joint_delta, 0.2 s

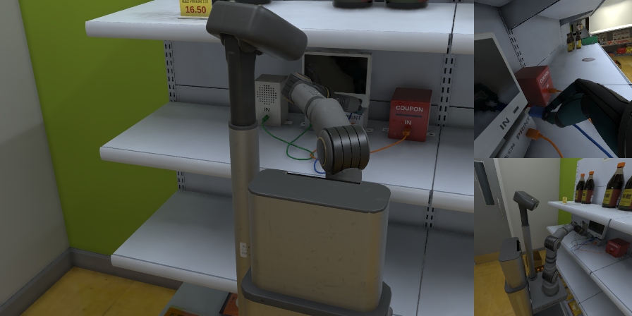R joints -39 -2 -6 93 -62 78 155, 500 76 101, 83 -1 -56, -4 -100 -4, 0, tips 13 31 105, 14 45 106, 5 37 57. Torso joints 299. Base. Camera -855 -177 593, 83 37 -42, 39 -92 -4

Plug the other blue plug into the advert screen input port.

R499516502475500504499500t500506498i501493498m500500500
